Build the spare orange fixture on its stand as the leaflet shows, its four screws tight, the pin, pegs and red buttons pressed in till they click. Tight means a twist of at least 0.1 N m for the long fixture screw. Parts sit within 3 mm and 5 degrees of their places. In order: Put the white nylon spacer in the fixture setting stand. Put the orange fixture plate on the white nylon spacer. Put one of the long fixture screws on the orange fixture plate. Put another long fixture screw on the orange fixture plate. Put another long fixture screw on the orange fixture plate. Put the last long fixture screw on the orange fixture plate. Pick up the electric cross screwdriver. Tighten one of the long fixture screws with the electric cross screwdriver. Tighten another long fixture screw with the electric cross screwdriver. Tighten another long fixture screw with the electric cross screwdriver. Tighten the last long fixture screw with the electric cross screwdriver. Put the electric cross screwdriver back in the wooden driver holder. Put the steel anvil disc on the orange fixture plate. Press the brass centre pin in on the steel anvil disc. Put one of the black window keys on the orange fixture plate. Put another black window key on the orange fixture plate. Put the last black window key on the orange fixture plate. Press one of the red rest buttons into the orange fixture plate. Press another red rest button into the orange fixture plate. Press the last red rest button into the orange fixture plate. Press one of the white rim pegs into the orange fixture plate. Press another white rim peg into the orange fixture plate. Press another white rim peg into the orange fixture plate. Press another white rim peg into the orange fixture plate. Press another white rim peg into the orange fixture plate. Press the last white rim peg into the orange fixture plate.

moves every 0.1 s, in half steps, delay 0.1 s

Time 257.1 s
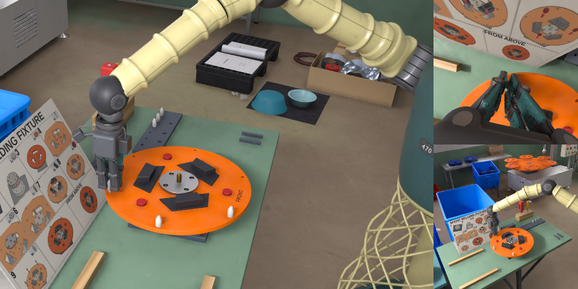C530 R457697533500600500521500598008e544586598

R500514500
R500516500
R500518500
R500522500
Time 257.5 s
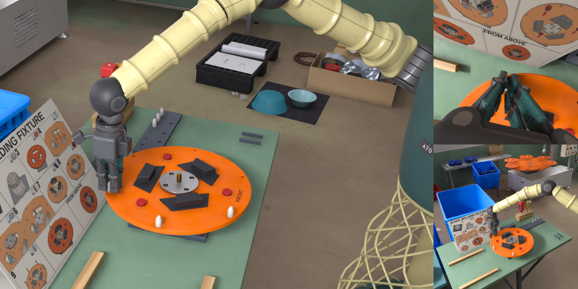C530 R457698533500600500521500598008e544587597

R500522500
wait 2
R500506500
R502498500
R502496500
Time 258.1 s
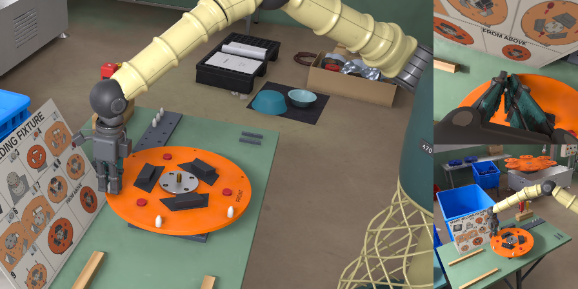C530 R457699533500600500521500598008e544587597

hold
hold
R502496500500500500521
hold
hold
